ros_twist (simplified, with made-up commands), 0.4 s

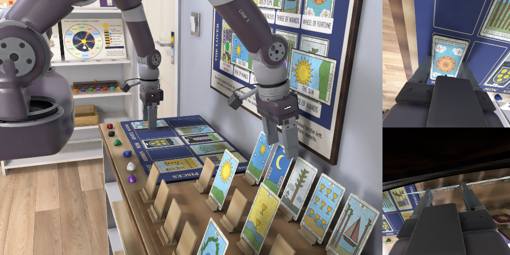R 587 -199 147, 25 -1 -97, -2 -100 0, 73. L 424 372 30, -1 0 -100, -2 -100 0, 70. Base. Camera 109 -901 481, 33 88 -34, 94 -34 2

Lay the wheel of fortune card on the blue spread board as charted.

right_twist: {linear: {x: 0.010, y: 0.001, z: -0.033}, angular: {x: 0.02, y: -0.02, z: 0.02}}
right_gripper: {position: 0.073}
left_twist: {linear: {x: 0.000, y: 0.000, z: 0.000}, angular: {x: 0.00, y: 0.00, z: 0.00}}
left_gripper: {position: 0.069}
cmd_vel: {linear: {x: 0.000, y: 0.000}, angular: {z: 0.000}}
